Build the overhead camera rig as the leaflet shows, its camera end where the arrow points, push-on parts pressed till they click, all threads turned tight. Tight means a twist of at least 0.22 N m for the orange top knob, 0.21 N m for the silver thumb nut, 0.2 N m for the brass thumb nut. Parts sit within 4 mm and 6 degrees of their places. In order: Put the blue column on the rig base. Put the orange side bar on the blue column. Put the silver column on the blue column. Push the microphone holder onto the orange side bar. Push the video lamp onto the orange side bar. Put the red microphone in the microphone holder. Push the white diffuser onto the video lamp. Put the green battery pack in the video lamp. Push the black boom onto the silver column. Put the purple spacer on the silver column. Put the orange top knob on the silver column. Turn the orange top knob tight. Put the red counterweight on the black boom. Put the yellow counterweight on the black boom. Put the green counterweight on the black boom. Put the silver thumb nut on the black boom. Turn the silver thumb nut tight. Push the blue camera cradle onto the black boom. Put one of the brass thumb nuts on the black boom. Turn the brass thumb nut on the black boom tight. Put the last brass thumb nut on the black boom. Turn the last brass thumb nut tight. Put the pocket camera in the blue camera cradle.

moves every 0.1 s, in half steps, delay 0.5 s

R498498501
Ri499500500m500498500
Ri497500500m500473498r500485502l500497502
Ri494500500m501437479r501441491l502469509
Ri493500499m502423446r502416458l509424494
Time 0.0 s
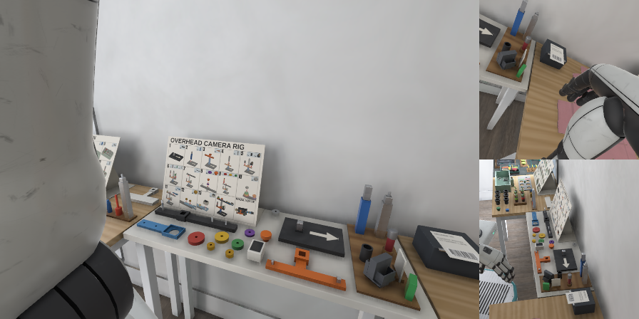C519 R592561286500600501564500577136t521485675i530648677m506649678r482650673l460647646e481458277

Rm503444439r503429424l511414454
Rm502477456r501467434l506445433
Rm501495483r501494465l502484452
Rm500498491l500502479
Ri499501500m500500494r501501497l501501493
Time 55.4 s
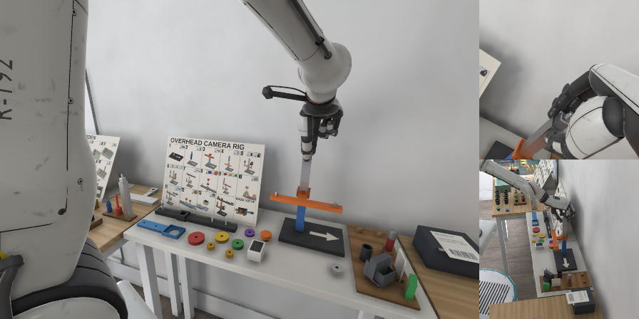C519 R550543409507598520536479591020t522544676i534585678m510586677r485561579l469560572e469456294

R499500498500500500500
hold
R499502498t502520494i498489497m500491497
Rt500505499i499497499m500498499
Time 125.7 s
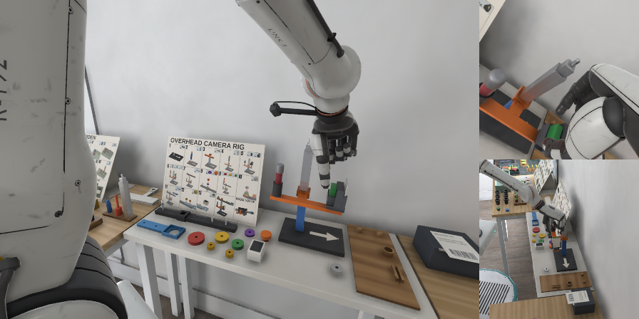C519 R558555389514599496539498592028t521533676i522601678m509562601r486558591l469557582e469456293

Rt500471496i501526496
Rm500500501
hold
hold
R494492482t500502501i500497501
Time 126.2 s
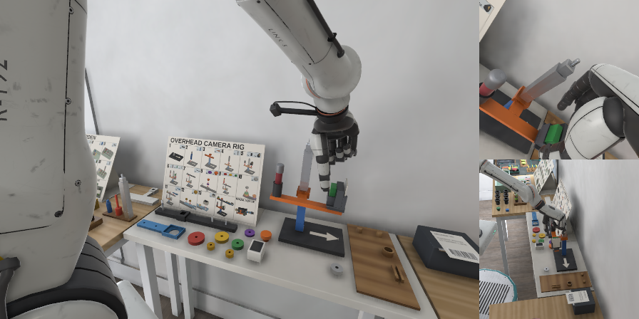C519 R558555389514599496539498592058t521514679i521623680m509562604r486557593l469555584e469456293

R489484463t500508501i500491501
R482476445t500511501i500488501
R475472436t500513501i500488500
R457468429501506502500i500489500
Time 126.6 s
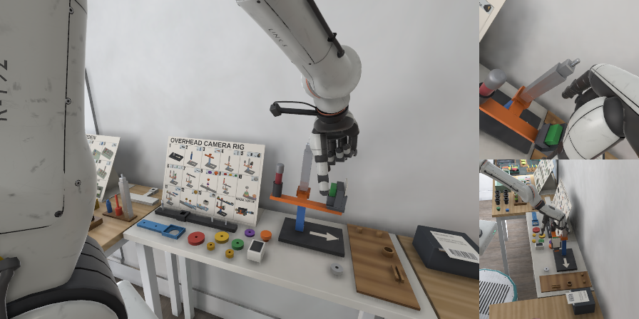C519 R558555389514599496539498592098t521486676i522647677m509562605r486557593l470555584e469456293

R441468432502512503500i500489500
R439478459501516504500t500502498i500489500
R445488488501516504500t500508499i500489500
R450494504500516503500t500510500i500489497
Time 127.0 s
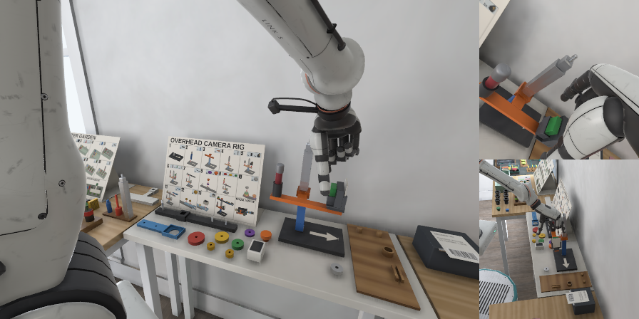C519 R556552382514599496539498592088t521491676i522637678m509562605r486557593l470555584e464455288

R451496505500518503500t500511500i500489490
R450498511501518504500t500511500i501488482
R451498515502518506500t500510499i501490482
R452498517504516505500t500509495i501496491
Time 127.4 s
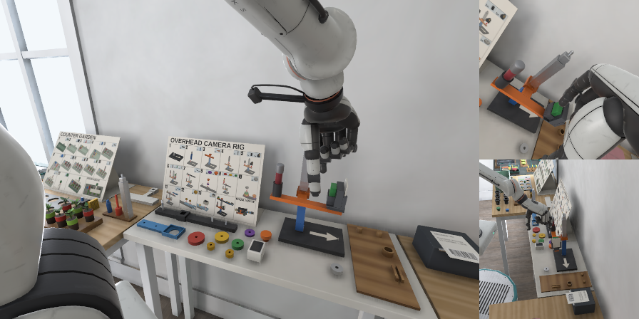C519 R544546370513599498546495589071t521501677i522623678m509562605r486557593l470555584e449455275

R454500516502516503500t500510488i500498496
R452500517502518503500t501511480i500500499
R452500517504518505500t501510486i500499498
R452500517504518505500t500505502i500497499m500500498r500500499l500500499
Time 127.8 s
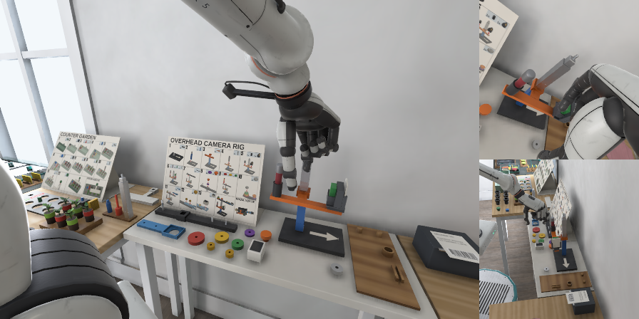C519 R535545371512599498556495582052t521512677i522608671m509562606r486557593l470555584e444456268

R448500518504518505500t499496507i500500499m499500500r500500501l500500501
R433498525504524505500t500500495i500501500
R417498530505532506500t500501495i500499500r499500500l501500500
R408500532505534506500t501506496i501495499m501500496r500500496l500501497
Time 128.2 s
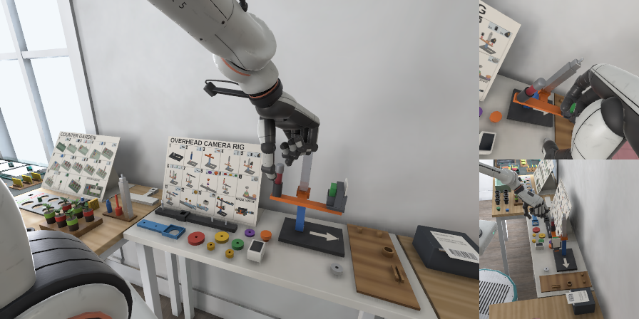C519 R523545375509600499568495573032t522528665i523601657m509562606r486557593l470555584e445457263

R402502534506536508500t500499498i500499500m501500500r500500499l500500499
R405502534506536508500t501499497i500502500m500500501r500500501l500500501
R405502534505534509500i499504501
R405504534505534509500t501500498
